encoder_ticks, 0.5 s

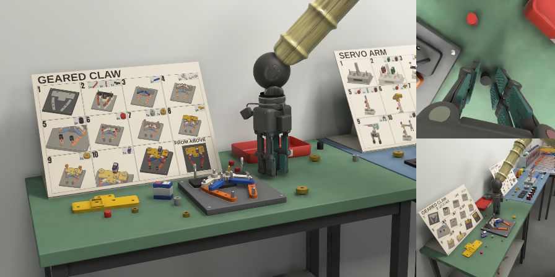R joints 123 25 23 96 -51 -44 47, 789 -250 785, 0 0 -100, -21 -98 0, 30. Torso joints 566. Base. Camera 55 869 1188, 62 -74 -24, -77 -63 -4
3450,2329,2312,3135,1463,1550,2587,30,566,0,0,2048

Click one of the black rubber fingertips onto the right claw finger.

3449,2329,2312,3134,1463,1550,2586,0,566,0,0,2048
